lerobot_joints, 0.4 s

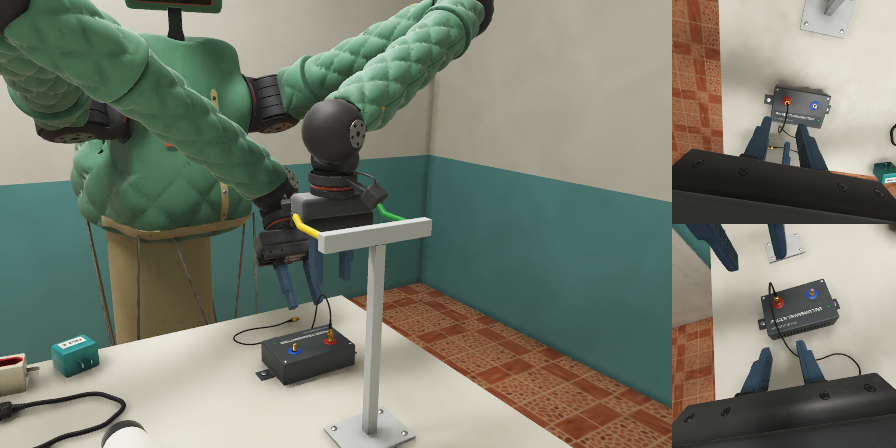R joints 112 22 -128 132 -130 77 -50, 624 -33 867, 61 -10 -78, -16 -99 0, 35. L joints 116 19 -120 105 109 -65 66, 709 -45 942, 0 0 -100, -17 -98 0, 35. Torso joints 602. Camera 1289 -499 1220, -75 60 -27, 62 79 2
{"right_j1.pos": 112.0, "right_j2.pos": 21.7, "right_j3.pos": -127.8, "right_j4.pos": 132.5, "right_j5.pos": -129.9, "right_j6.pos": 76.6, "right_j7.pos": -50.0, "right_grip.pos": 31, "left_j1.pos": 115.7, "left_j2.pos": 18.8, "left_j3.pos": -120.3, "left_j4.pos": 105.4, "left_j5.pos": 109.3, "left_j6.pos": -64.6, "left_j7.pos": 65.6, "left_grip.pos": 31, "t1.pos": 602.1}

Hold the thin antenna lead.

{"right_j1.pos": 111.7, "right_j2.pos": 21.3, "right_j3.pos": -127.8, "right_j4.pos": 132.3, "right_j5.pos": -130.2, "right_j6.pos": 76.9, "right_j7.pos": -49.7, "right_grip.pos": 31, "left_j1.pos": 115.4, "left_j2.pos": 18.7, "left_j3.pos": -120.4, "left_j4.pos": 105.2, "left_j5.pos": 109.1, "left_j6.pos": -64.4, "left_j7.pos": 65.7, "left_grip.pos": 31, "t1.pos": 602.0}
